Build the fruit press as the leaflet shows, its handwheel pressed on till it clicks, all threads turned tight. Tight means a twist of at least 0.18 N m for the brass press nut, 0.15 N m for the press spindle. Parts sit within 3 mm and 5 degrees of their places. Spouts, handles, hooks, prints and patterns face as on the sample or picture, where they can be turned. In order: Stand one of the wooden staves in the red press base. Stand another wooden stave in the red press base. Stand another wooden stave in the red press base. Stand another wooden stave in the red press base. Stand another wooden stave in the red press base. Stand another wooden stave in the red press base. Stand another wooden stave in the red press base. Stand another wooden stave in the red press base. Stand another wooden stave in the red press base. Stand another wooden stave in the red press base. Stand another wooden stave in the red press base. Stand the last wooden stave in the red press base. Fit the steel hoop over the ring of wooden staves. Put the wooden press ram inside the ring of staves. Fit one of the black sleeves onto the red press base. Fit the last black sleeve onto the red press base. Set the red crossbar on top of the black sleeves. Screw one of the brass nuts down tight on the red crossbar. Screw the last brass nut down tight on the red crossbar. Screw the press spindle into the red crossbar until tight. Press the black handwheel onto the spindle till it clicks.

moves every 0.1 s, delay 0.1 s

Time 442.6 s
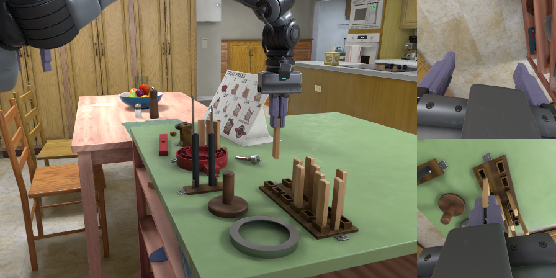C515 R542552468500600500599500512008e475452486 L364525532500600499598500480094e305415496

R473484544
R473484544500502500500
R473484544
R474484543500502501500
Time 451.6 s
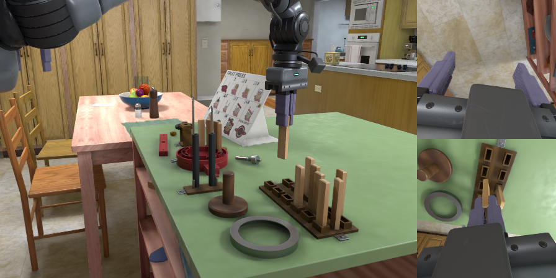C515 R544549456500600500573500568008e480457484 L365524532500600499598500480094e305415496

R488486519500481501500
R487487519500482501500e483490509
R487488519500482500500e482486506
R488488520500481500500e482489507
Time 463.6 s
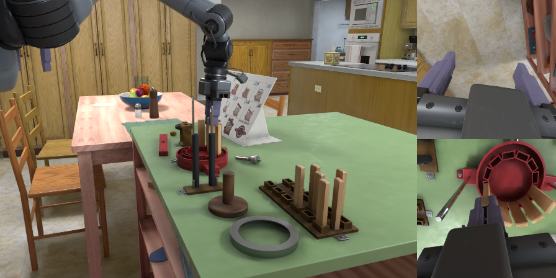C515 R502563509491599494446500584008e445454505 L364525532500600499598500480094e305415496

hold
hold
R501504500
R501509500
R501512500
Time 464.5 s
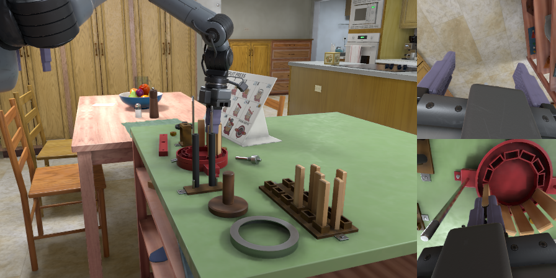C515 R503569509491599494446500584008e446458507 L364525532500600499598500480094e305415496

hold
R500500500
hold
hold
hold
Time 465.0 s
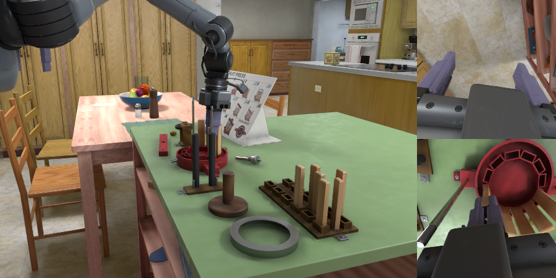C515 R503570509491599494446500584008e447459507 L365525532500600499598500480094e305415496

R500500500500500500510
hold
hold
hold
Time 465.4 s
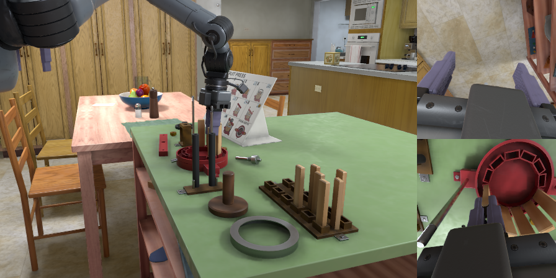C515 R503570509491599494446500584008e447459507 L365525532500600499598500480094e305415496

hold
hold
R500498500
R500492500
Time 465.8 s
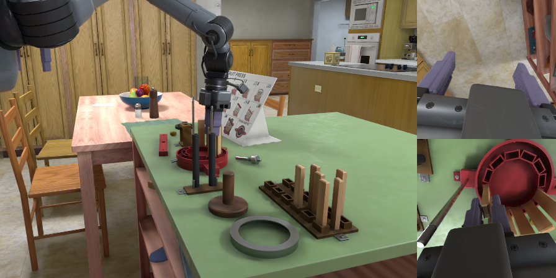C515 R503570509491599494446500584018e447459507 L365525532500600499598500480094e305415496

R500483500
R500468500e494478492
R500457500e492472488
R501452500e490471487
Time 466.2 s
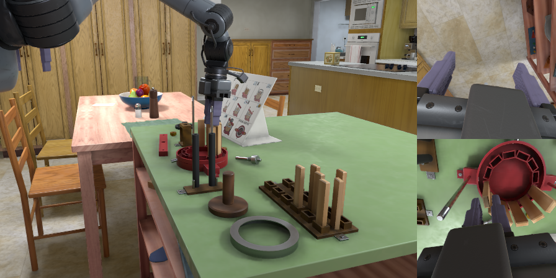C515 R503559509491599495446500584018e445454505 L364524532500600499598500480094e305415496

R502455497499498500503e492475487
R508467488499494500500e499484490
R515481477500489501500
R520494468500484501500
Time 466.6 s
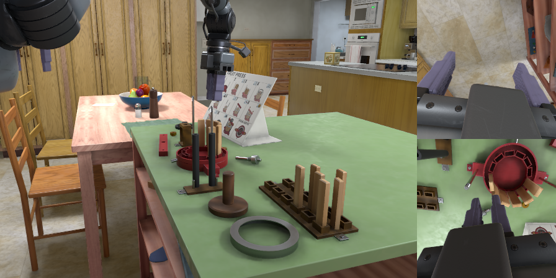C515 R505543505492599494441500581021e441443500 L364525532500600499598500480094e305415496

R524502463500482500500
R524506462500481500500
R525507461499481500500
R525508461499481500500
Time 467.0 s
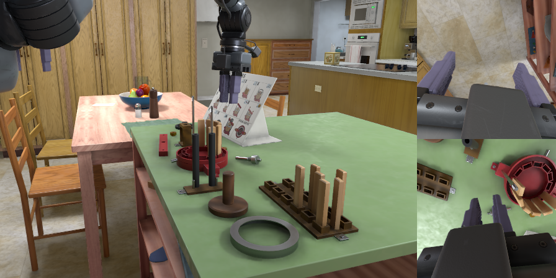C515 R515543489493599492421500561021e448446500 L364525532500600499598500480094e305415496

R525508462500481501500
R525507462500481501500
R525507462500480500500
R525508462500480500500
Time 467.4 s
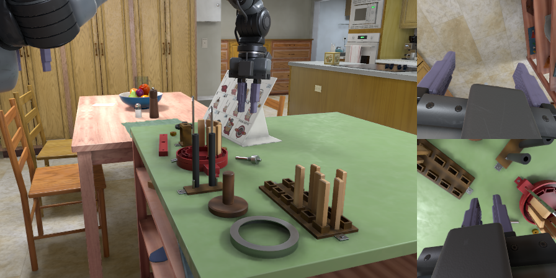C515 R526547472495599489407499536021e459452498 L365525532500600499598500480094e305415496

R525509462500481500500
R525509461500481499500
R525510462500481499500
R525512462500481500500e529514482
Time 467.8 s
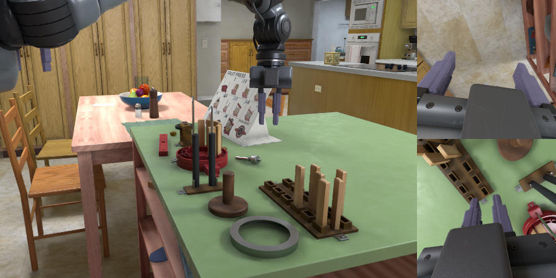C515 R537551455499599489400500507021e471459494 L365525532500600499598500480094e305415496

R525515463500481500500e529515480
R523520465500482500500e527518480
R520523469500485500500
R513520480500490499500
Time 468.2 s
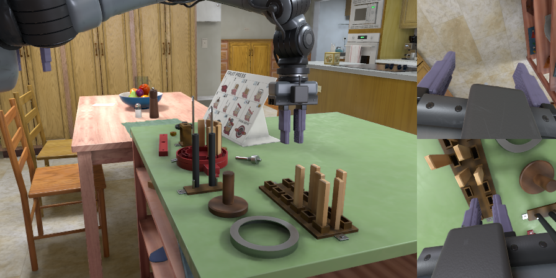C515 R548558439502599489402499480021e484466485 L365525532500600499598500480094e305415496

R506515491500495499500
hold
R500502500
hold
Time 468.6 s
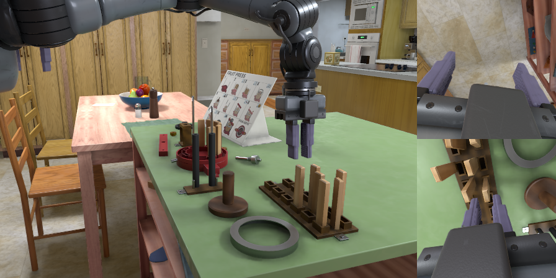C515 R550563435503599489404500473021e489472482 L364525532500600499598500480094e305415496

hold
R500505500500498500500
R500510500500497500500
R500517500500498500500
R500522500500498500500
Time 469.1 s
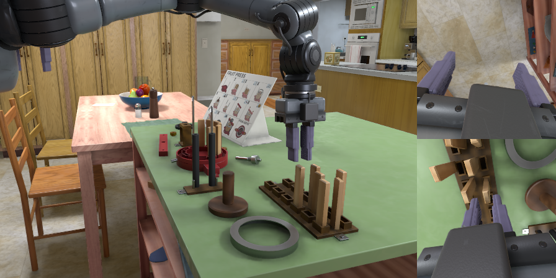C515 R550566435504599489404500471021e489473482 L365525532500600499598500480094e305415496

R500519500
R500513501
R500506501
R500502500
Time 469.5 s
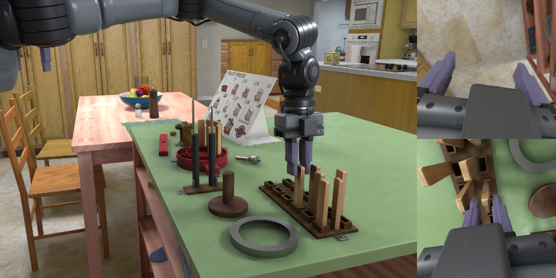C515 R550574436504599489405500469021e490477481 L364525532500600499598500480094e305415496

hold
R500500500500500500479
hold
hold
hold
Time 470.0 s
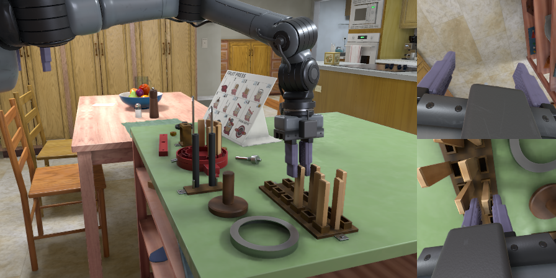C515 R550574436504599489405500469016e490478481 L365525532500600499598500480094e305415496

hold
hold
R500496500
R500490500
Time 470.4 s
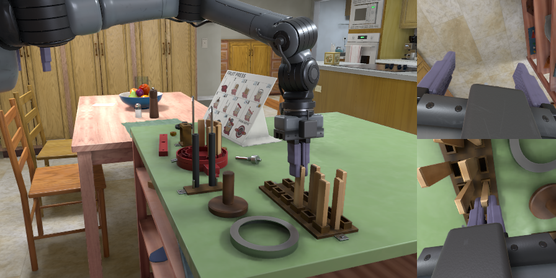C515 R550574436504599489405500469008e490478482 L364525532500600499598500480094e305415496

R499480502500499500500
R497467505500497500500
R492461512500494500500
R486462521500489501500
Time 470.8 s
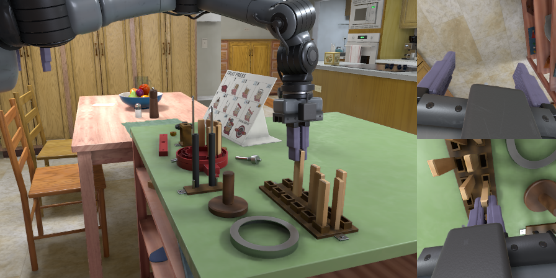C515 R549563437505599489406501466008e488473483 L365525532500600499598500480094e305415496

R481468529500484501500e472476520
R479475532500482500500e468474520
R478480532499482500500e467483521
R478485533499482501500
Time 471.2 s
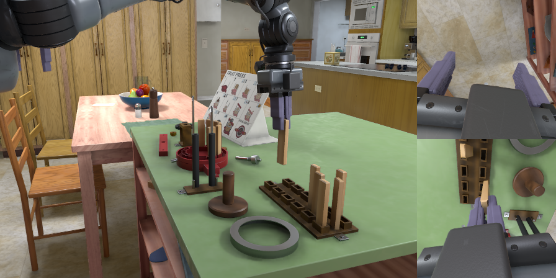C515 R541550450507599490417501445008e476463492 L365525532500600499598500480094e305415496

R478488534500482501500e469492518
R478490533500482500500e468485513
R478491533500482500500e467486512
R478492533500482501500
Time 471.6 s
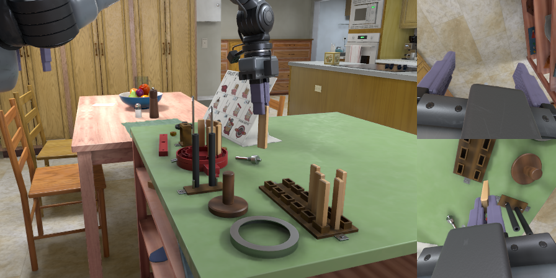C515 R531544465509599492435500424008e461458500 L365525532500600499598500480094e305415496

R478492533500482501500
R478492533500482500500e468496510
R478492533500482500500e468487504
R478491533500482500500e469487502
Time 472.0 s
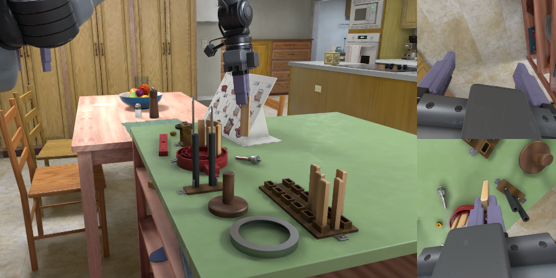C515 R522541479511599495458500409008e447456506 L364525532500600499598500480094e305415496

R478491533501482500500e470493503
R478492533500482501500e472498504
R478492534500482501500e473498503
R478492534500482500500e474491498
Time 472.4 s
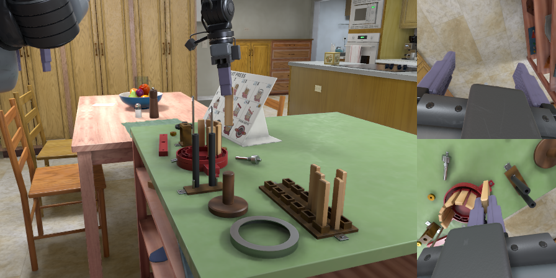C515 R512537494512599498485500401008e434453507 L364525532500600499598500480094e305415496

R478492533500482500500e475487495
R478492533500482500500e477493497
R478494533501482500500e479495497
R478496533501482500500e482491494
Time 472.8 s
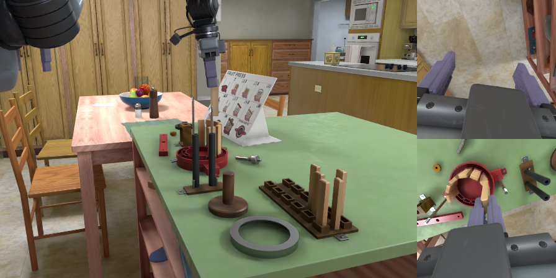C515 R502534509512599501513500401008e422449506 L365525532500600499598500480094e305415496

R478498533500482501500e483494495
R477501534500482500500e485499498
R478509533500483500500e488499498
R480517530500484500500e491503501
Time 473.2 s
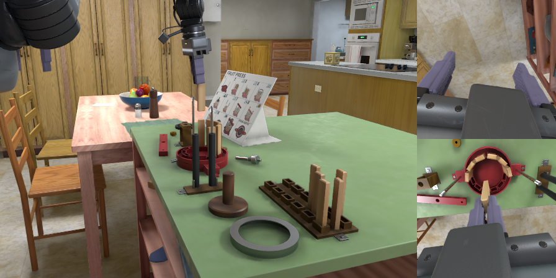C515 R492534524511599505539500408008e415447505 L365524532500600499598500480094e305415496

R484528523501487500500e495513506
R490539514501492500500e499520510
R496545506e503524512
R499545502500499500500e505524512
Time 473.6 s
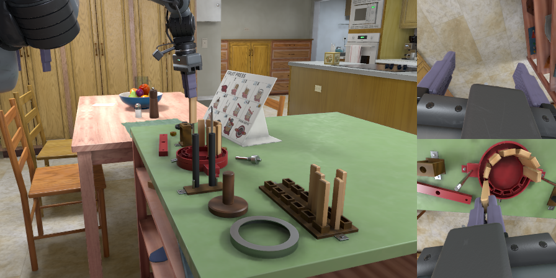C515 R487548532510599506554500416008e412452507 L364525532500600499598500480094e305415496

R500538500e505520509
R500526499
R500514499
hold
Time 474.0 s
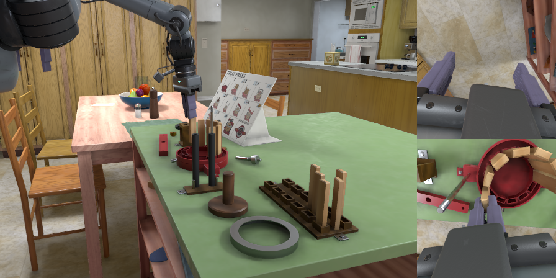C515 R486562532510599506554500416008e414461511 L364525532500600499598500480094e305415496

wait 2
R500500500
hold
R500504500
R501508500
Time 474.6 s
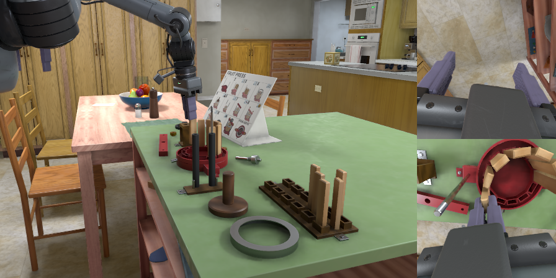C515 R487563532510599507554500416008e414462511 L365525532500600499598500480094e305415496

R501512500
R500513500
R499512500
R500510500
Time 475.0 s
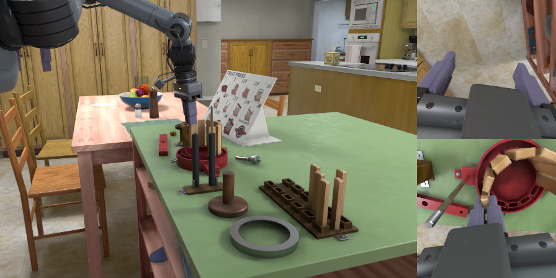C515 R487567532510599507554500416008e415464512 L365525532500600499598500480094e305415496

hold
hold
hold
R500503500500500500510
hold
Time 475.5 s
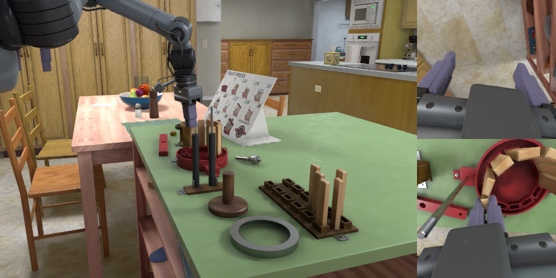C515 R487569532510599507554500416008e416466513 L365525532500600499598500480094e305415496

hold
hold
hold
hold
R500495500
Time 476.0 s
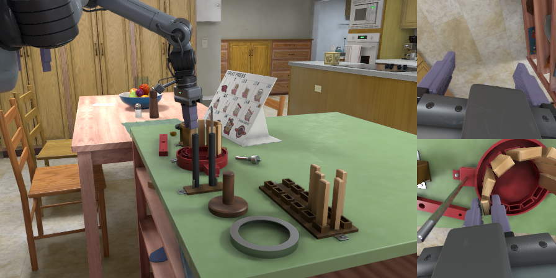C515 R487570532510599507554500416018e416466513 L364525532500600499598500480094e305415496

R499488500
R502478498500502500509
R507466495500504500500e501478493
R515462488499508500500e508475492
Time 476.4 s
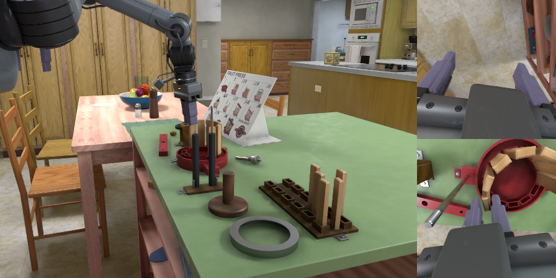C515 R487565532510599507553500415018e415463512 L364525532500600499598500480094e305415496

R525468478499513501500e517478492
R531478471499517501500
R534486469500519501500
R533492469500519501500
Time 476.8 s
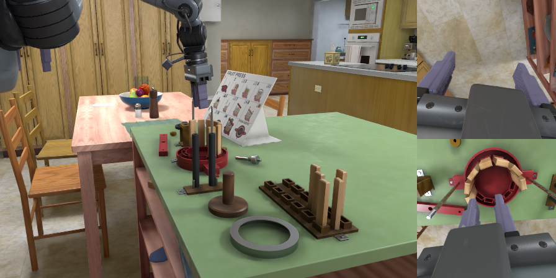C515 R497551523510599504537500407027e421454508 L365525532500600499598500480094e305415496

R532497468500519501500
R532500467499519501500e533495494
R531501467499519501500e535495492
R530502467500519501500
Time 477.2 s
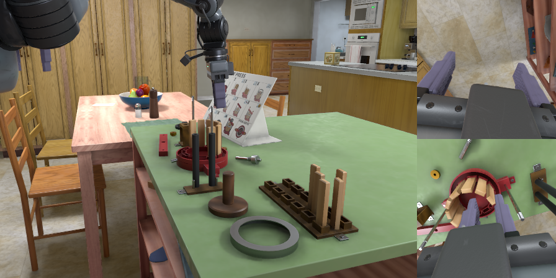C515 R511549509509600501508500400027e435452506 L364525532500600499598500480094e305415496

R529503466500519501500
R529502466500519501500
R528502466500519501500
R527502464500519501500
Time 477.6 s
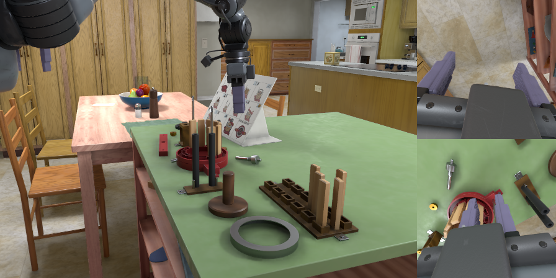C515 R524550494507600498479500402027e450451502 L364525532500600499598500480094e305415496

R526503464501519501500e533497480
R526503463501519501500e533497478
R525502463501519501500e532499478
R524503463500519501500e530500477
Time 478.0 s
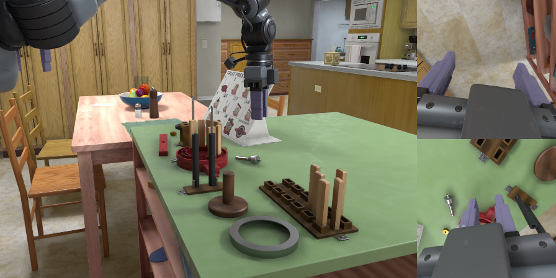C515 R535551478504600498452500412027e465450493 L365525532500600499598500480094e305415496

R523504462500519501500
R523505462501519500500
R522506462501519500500
R521507461501518501500
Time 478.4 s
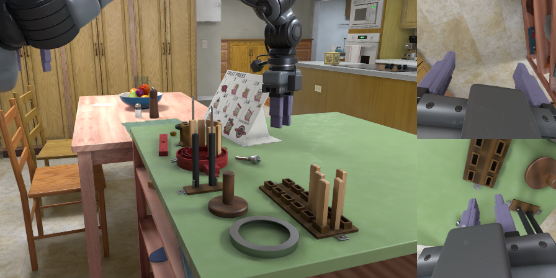C515 R546553461502600498428500430027e478451482 L365525532500600499598500480094e305415496

R521508459501519501500
R520511460501519500500
R518516462501517500500
R514517471501513500500e518509472
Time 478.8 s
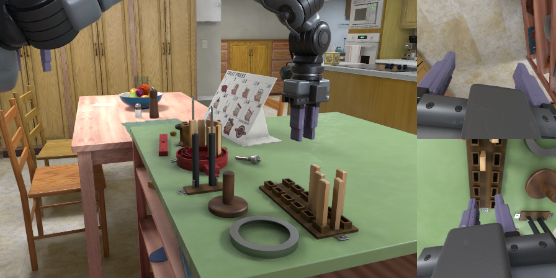C515 R555557444500600499411500454027e490454468 L365525532500600499598500480094e305415496

R508516482500508500500
R503511493500504500500
R501505498
hold
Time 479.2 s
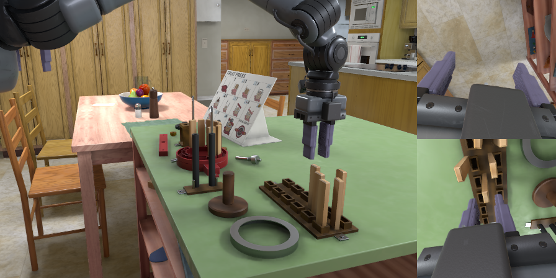C515 R559564435499600500406499467027e496457459 L364525532500600499598500480094e305415496

hold
R500505501
R501510501
R500517500
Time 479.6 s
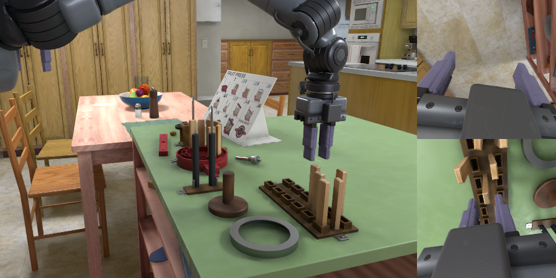C515 R559565435500600500406500467027e496458460 L365525532500600499598500480094e305415496

R500521500
R500519500
R500512500
R500505501
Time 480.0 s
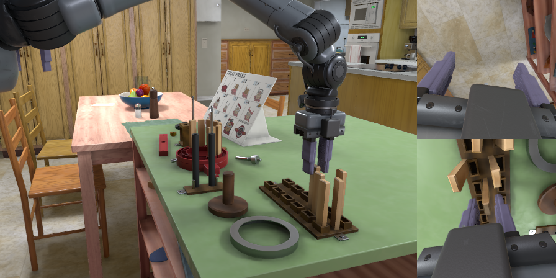C515 R559573435499600500406499467027e498463459 L364525532500600499598500480094e305415496

R500502500
hold
R500500500500500499473
hold
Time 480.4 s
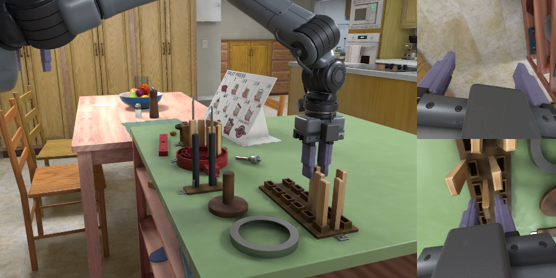C515 R559574435500600500406500467027e499464459 L365525532500600499598500480094e305415496

R500500500500500500500
hold
hold
hold
